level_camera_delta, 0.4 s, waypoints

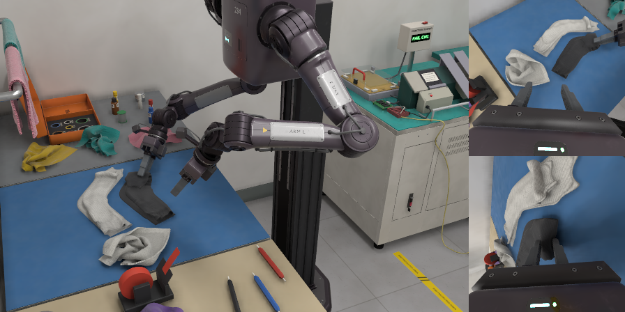R -317 938 1498, -33 70 -64, 13 70 70, 24. L -149 779 1186, -55 81 20, 35 0 94, 59. Base. Camera 1744, 0 50 86, 100 1 0

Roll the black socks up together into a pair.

R497503498500500501492 L499500499500500500500 B500500500
